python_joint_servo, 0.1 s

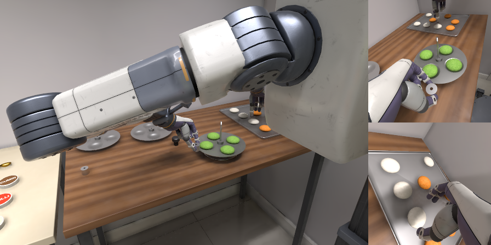R joints 89 39 -120 98 -127 83 -48, 562 -276 70, 0 0 -100, 49 -87 0, 66, tips 15 6 124, 24 87 125, 6 88 125, -10 40 66, -22 39 59. L joints 47 65 -74 117 90 -38 1, 394 142 84, -32 -32 -89, -70 71 0, 9, tips 15 -30 123, 15 -64 125, 6 -44 64, -10 -41 57, -22 -41 52. Torso joints 738. Base. Camera -208 463 484, 83 -38 -42, -43 -90 -3
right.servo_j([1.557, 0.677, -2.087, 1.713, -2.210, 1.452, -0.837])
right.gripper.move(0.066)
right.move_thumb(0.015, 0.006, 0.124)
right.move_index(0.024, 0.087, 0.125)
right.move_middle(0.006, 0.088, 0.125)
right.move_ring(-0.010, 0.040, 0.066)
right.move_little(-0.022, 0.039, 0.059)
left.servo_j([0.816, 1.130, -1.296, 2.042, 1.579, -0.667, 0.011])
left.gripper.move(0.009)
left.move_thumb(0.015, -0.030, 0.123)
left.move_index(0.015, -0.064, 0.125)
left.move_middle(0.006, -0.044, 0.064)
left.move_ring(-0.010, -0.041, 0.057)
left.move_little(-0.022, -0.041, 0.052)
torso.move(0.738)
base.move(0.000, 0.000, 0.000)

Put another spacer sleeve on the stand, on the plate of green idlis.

right.servo_j([1.556, 0.678, -2.087, 1.713, -2.210, 1.451, -0.837])
right.move_index(0.024, 0.088, 0.125)
right.move_little(-0.021, 0.039, 0.059)
left.servo_j([0.926, 1.030, -1.303, 2.072, 1.481, -0.741, 0.222])
left.gripper.move(0.000)
left.move_thumb(0.018, -0.050, 0.117)
left.move_index(0.018, -0.044, 0.118)
left.move_middle(0.006, -0.045, 0.063)
left.move_ring(-0.010, -0.042, 0.056)
left.move_little(-0.021, -0.041, 0.051)
